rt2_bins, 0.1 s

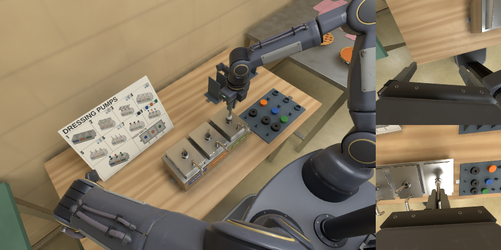R 466 -99 241, 0 0 -100, 0 -100 0, 9. L 359 447 303, 0 0 -100, -35 -94 0, 110. Base. Camera 157 346 906, 45 -32 -83, -64 -76 -5

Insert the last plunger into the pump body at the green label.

0 128 128 126 128 128 128 255 128 128 128 128 128 128 1 128 128 128
